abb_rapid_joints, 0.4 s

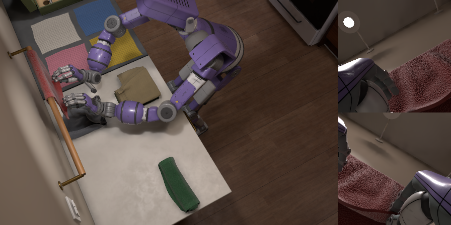R joints 101 21 -96 61 -78 -77 144, 738 -75 1081, 96 11 24, -24 0 97, 0, tips 15 41 124, 21 51 125, 3 50 127, -12 47 121. L joints 85 17 -58 62 -109 -56 145, 741 68 1093, 96 -13 24, 24 0 -97, 42, tips 15 -18 124, 21 -74 125, 4 -75 125, -13 -75 121. Torso joints 374. Base. Camera 652 892 2415, -20 -39 -90, -89 47 0
T_ROB_R: MoveAbsJ [101.4,20.5,-96.0,60.9,-78.4,-76.7,143.9], vmax, fine, tool0;
T_ROB_R: g_MoveTo 0.0;
T_ROB_R: Set_thumb [15.3,40.6,124.3];
T_ROB_R: Set_index [20.9,51.2,125.3];
T_ROB_R: Set_middle [2.9,49.6,126.7];
T_ROB_R: Set_ring [-12.4,46.8,121.2];
T_ROB_L: MoveAbsJ [84.6,16.6,-58.4,61.8,-109.0,-56.3,145.0], vmax, fine, tool0;
T_ROB_L: g_MoveTo 41.9;
T_ROB_L: Set_thumb [14.8,-17.9,123.9];
T_ROB_L: Set_index [21.1,-74.4,125.2];
T_ROB_L: Set_middle [3.9,-75.2,124.8];
T_ROB_L: Set_ring [-12.8,-74.8,121.3];
Set_torso [374.2];
Set_base [0.0,0.0,0.0];

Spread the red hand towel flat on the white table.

T_ROB_R: MoveAbsJ [101.3,21.3,-95.9,62.5,-78.4,-76.9,143.0], vmax, fine, tool0;
T_ROB_R: Set_thumb [21.4,80.8,100.6];
T_ROB_R: Set_index [18.9,27.6,112.7];
T_ROB_R: Set_middle [5.0,33.6,117.4];
T_ROB_R: Set_ring [-12.4,47.2,121.6];
T_ROB_L: MoveAbsJ [84.3,17.5,-57.7,64.3,-108.2,-55.3,143.4], vmax, fine, tool0;
T_ROB_L: g_MoveTo 40.9;
T_ROB_L: Set_thumb [14.5,-19.0,123.8];
T_ROB_L: Set_index [20.6,-74.0,124.7];
T_ROB_L: Set_middle [3.9,-75.0,124.8];
T_ROB_L: Set_ring [-12.7,-74.9,121.3];
Set_base [-0.1,0.1,0.0];
